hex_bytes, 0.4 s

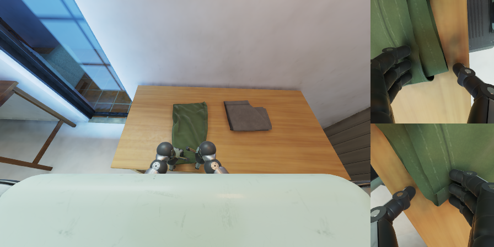R 84 776 190, -7 100 6, 33 -3 94, 50, tips 0 -35 145, 23 33 147, 0 33 146, -23 33 147. L -54 775 184, 16 99 5, -31 9 -95, 63, tips 0 41 145, 23 -40 147, 0 -39 146, -23 -39 146. Base. Head 0 60. Camera 798, 0 87 50, 100 0 0

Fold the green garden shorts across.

8007FB8158008008009988008008008008008008008008008008008007FC80781D77A80C7FC7EE800800800800800800800800800800800800800800800800800
